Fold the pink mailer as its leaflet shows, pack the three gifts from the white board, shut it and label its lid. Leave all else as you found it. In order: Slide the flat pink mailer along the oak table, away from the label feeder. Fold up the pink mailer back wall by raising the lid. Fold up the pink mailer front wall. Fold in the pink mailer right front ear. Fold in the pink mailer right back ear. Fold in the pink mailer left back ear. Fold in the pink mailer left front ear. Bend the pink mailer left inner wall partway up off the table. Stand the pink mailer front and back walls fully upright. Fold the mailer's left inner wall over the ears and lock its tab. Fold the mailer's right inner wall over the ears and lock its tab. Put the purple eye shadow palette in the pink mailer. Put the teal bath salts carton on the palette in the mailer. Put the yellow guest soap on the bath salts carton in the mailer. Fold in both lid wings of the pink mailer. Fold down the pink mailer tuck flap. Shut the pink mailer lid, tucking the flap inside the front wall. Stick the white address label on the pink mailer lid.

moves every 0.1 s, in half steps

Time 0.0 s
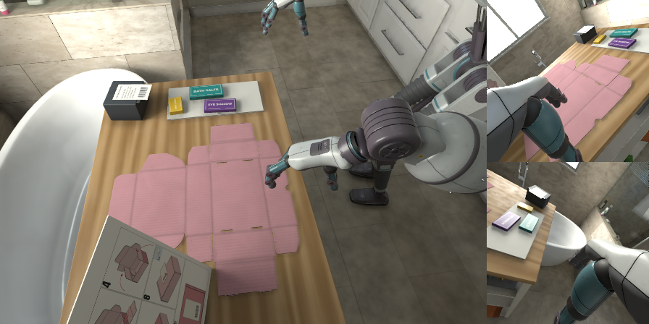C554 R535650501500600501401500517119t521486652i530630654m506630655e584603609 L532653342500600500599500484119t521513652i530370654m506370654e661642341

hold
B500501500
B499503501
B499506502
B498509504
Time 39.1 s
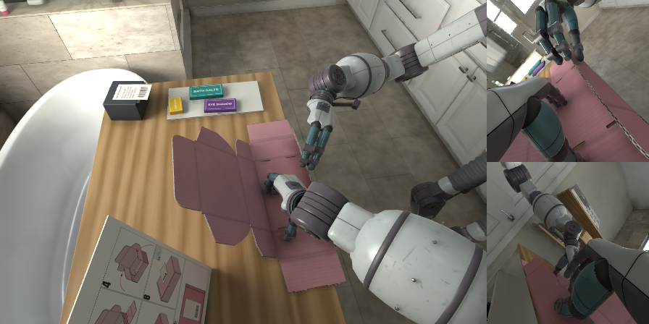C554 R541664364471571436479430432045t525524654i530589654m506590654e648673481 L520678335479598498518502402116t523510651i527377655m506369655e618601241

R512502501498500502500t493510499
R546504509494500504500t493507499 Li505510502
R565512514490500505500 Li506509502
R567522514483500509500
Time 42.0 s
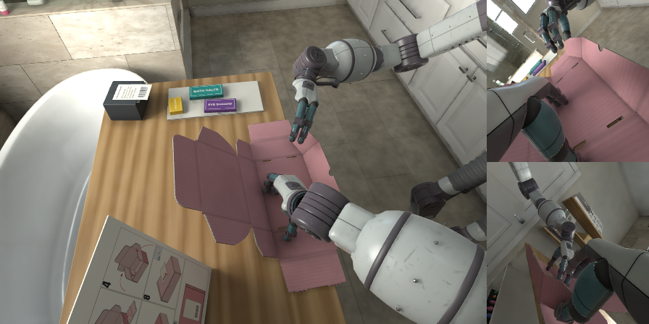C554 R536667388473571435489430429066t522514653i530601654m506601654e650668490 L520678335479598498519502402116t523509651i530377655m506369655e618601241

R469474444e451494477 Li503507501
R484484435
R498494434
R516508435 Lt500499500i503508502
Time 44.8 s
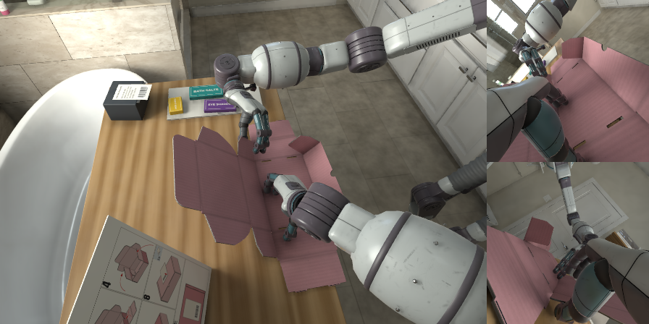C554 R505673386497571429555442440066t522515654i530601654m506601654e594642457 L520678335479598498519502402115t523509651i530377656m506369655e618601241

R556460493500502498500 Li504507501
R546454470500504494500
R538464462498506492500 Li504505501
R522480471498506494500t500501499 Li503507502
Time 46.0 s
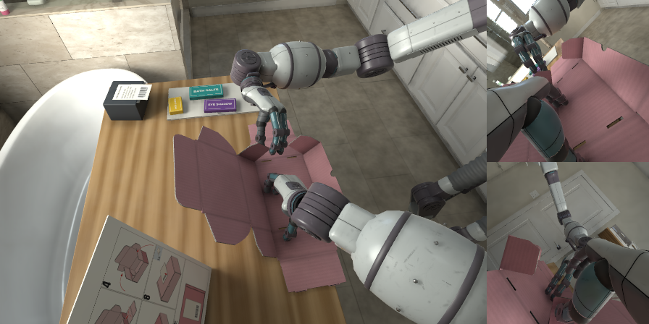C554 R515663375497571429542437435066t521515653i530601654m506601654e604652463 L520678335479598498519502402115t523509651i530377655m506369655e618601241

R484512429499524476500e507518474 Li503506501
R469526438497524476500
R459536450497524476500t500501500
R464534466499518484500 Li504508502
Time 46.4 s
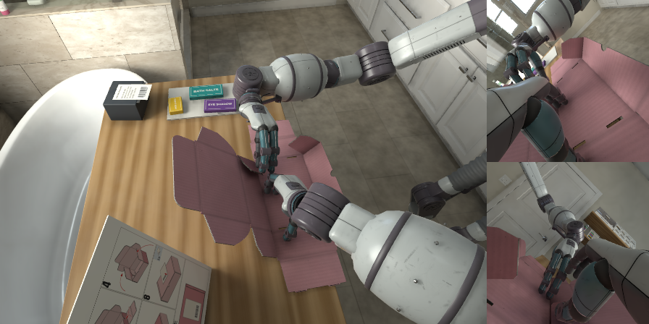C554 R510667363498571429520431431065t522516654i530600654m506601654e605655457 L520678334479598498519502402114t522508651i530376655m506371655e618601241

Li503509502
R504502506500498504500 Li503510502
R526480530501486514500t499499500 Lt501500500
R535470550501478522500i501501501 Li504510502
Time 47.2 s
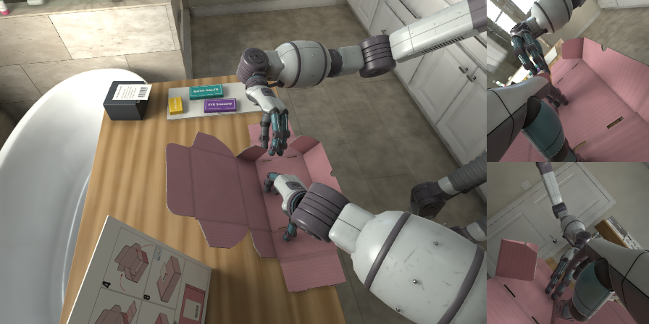C554 R516663377493574433533439428056t521520653i530596655m506597654e608655466 L520678335479598498518502402116t523510651i530378656m505369654e618601241

R502500530517530485500t500511500i500489500m500489500e535502560 Lm500501501
R502496528517532485500t500510500i500489500m500489500e533496558
R501490526517532485500t500510500i500494500m500490500e529494556 Lt501499501
R501480524515532487500t500503500i500494500m500495500
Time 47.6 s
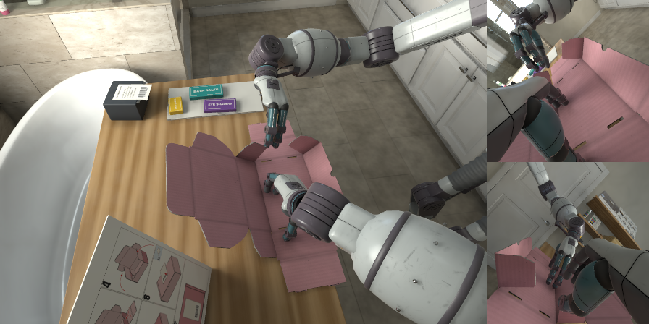C554 R517661383488583445510446416032t521532654i530585655m506584655e614654478 L520678335479598498518502402115t523510651i530378656m505370655e618601241

R501478520515530487500t500504500m500496500 Li503509502
R499472514517530487500t500503499i500495499m500499500
R497468510517532485500t501510497i500492498m500496499
R504472500517532485500t500502500i500499500m500499500
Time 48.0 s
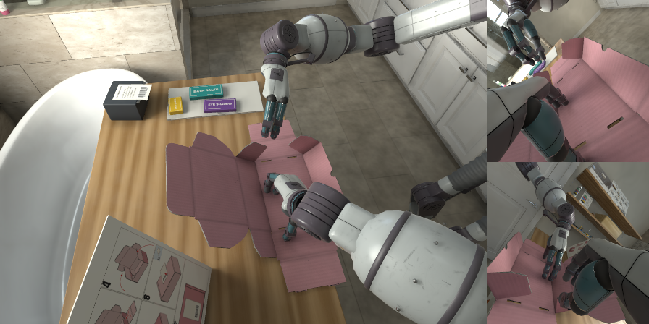C554 R517656386485590458486457411020t522538652i530577654m506581654e616650487 L520678335479598498518502402115t523509652i530378656m505370655e618601241

R511478489517532485500t500498500i500502500
R513486477517532487500t499496501i500504501
R512496469517532487500m500501500 Lt502500500
R510502463515530485500
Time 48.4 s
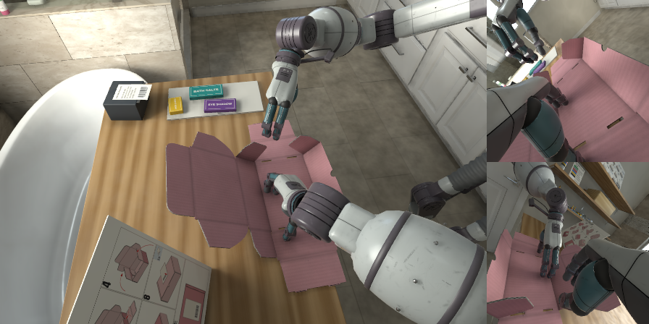C554 R520653382486595473462470412025t521535653i530581655m506581654e615645491 L520678335479598498518502402115t523509652i530378656m505370655e618601241

R508508460515530485500
R508510462517532485500
R510512465517532487500
R508516466517532487500 Li503508502
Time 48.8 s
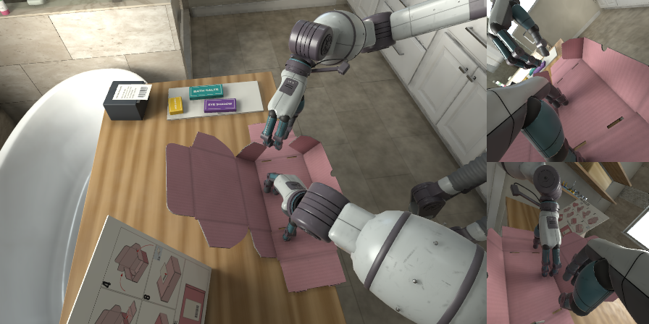C554 R522655376491599486442484420026t521535653i530581655m506581654e611645486 L520678335479598498518502402115t523509652i530378656m505370655e618601241

R506524468517532485500 Lt502500500
R504538470515528487500
R505560474513520491500
R503584480508512494500 Lt503500500
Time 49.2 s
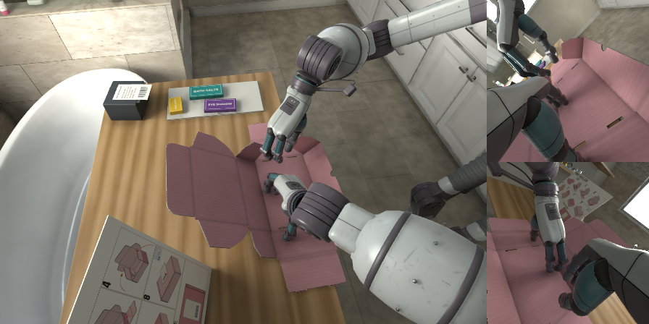C554 R524664371498600497428496431026t521535653i530581655m506581654e607647478 L520678335479598498518502402115t523509652i530378656m505370655e618601241

R501600488 Li503507501
R498592494
R498560498 Li503506501
R498534498 Li503508502
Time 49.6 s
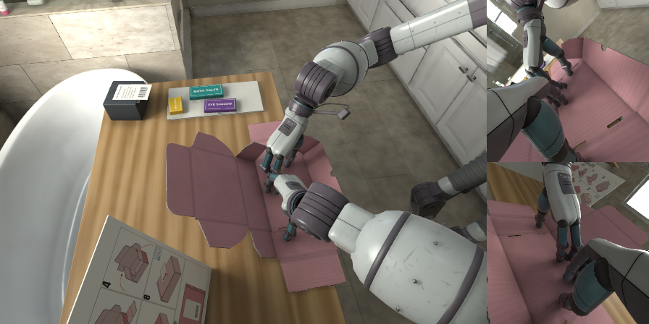C554 R524679370498600497427497432026t521535653i530581655m506581654e612653476 L520678335479598498518502402115t523509652i530377655m505370655e618601241

R498526498 Li503509502
R498530500
R498530500t501500501
hold
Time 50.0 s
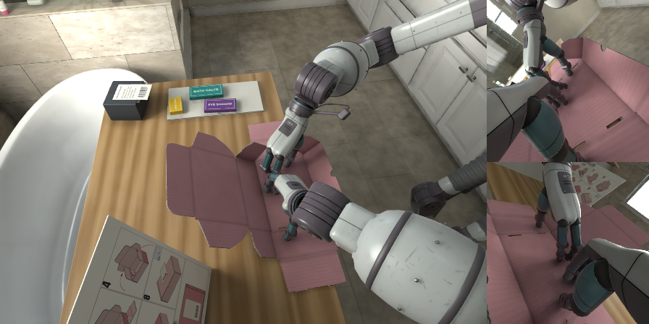C554 R524679370498600498427497432025t521536653i530581655m506581654e612653475 L520678335479598498518502402115t523509652i529377655m505370655e618601241

hold
Rt501499501 Li504509502
Li504510502
Rt501498501
hold
Li504511502
hold
Rt502497501 Li504512503
Rt502497502
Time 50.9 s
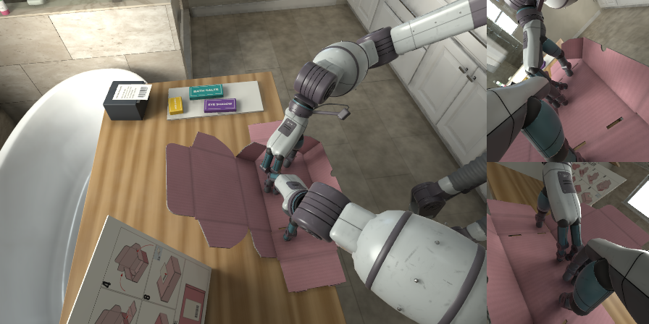C554 R524679370499600498427498432025t521536653i530581655m506581654e611653475 L520678335479598498518502402115t523510651i529378655m505370655e618602241

hold
Li504510502
Li504509502
Rt502496501 Li505508501
Li505507501
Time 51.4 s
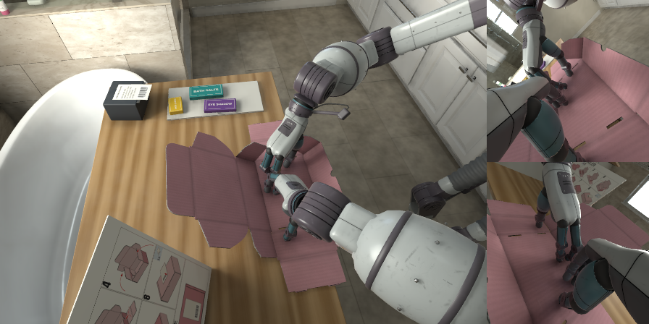C554 R524678370499600498427498432025t521536654i530581655m506581654e611653475 L520678335479598498518502402115t523509652i529378656m505370655e618601241

hold
Li504509502
Li504511503
Rt502496500
L500516496i504510502
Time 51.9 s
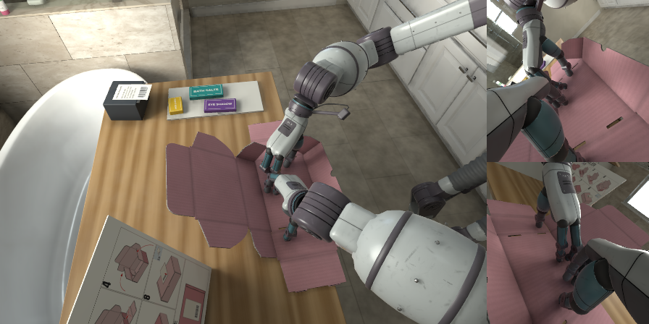C554 R524679370499600498427498432025t521535653i530581655m506581654e611653475 L520678335479598498518502402115t523509652i529378656m505370655e618601241

L500502496i504509502
Rt502496501 L503482486i504508502
L505460474t497503501i503506501e507466482
L506442466t496504500i499495499e515460475
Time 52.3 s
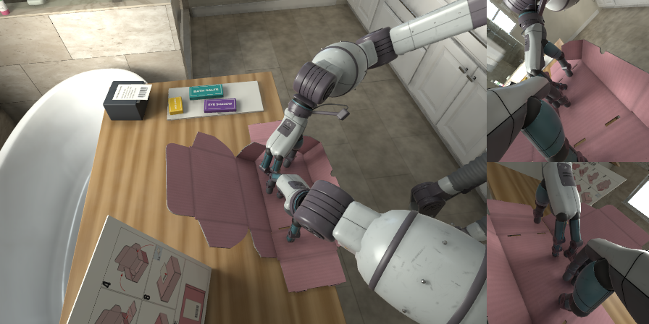C554 R524679370499600498427498432027t522534653i530581655m506581654e611653475 L521674332479598496518500402112t525510652i533386658m505370655e619599239

L508440462t496499501i497491498e520464473
Rt502497502 L515456455506504500500t498490501i496494498m500504500e534486466
L523478445516512503500t499487501i498502498m500507499e555510455
L532494434524516505500t500495500i499507499m500510500e571530450
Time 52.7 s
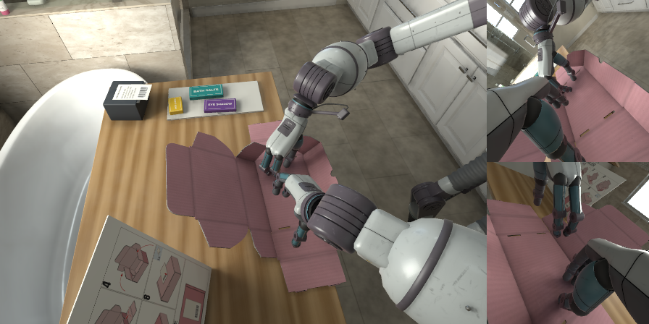C554 R524679370499600498427498432026t522535653i530581655m506581654e611653475 L525663324478598501514504401106t521504654i530380656m505373655e626595232

Rt501497501 L534498432526518507500t500498500i500508499m500511500e573536454
Rt501497501 L532496432526518507500t500497500i500509500m500511500e570534460
L532498434526518507500t500492500i500510500m500512500e564532466
L515510445526516507500t500489500i500511500m500511500
